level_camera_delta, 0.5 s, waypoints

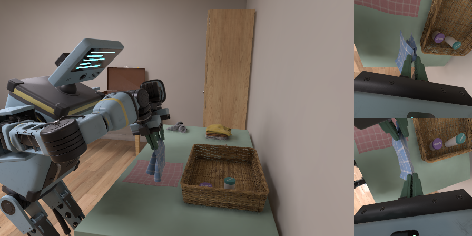R -84 362 947, 29 94 20, 94 -25 -22, 3. L -67 362 1044, 21 95 -22, 95 -25 -17, 9. Base. Camera 622, 0 25 97, 100 -1 0

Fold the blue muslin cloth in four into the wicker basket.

R500500500500500500497 L500500501500500500496 B559580500
